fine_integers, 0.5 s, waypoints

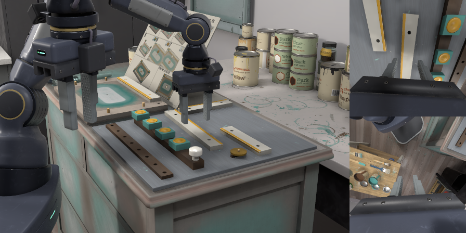R 353 -184 237, 0 0 -100, 50 86 0, 26. L 472 321 57, 0 0 -100, -85 -53 0, 52. Base. Camera 587 -814 480, -14 93 -35, 99 14 -1
35287,-18408,23724,-8171,-30292,56,2623,47220,32140,5749,27482,-15184,-71,5190,0,0,0

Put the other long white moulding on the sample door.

35304,-18416,23720,-8169,-30282,57,2623,47427,32255,2387,27554,-15224,49,5190,-2,-12,-4
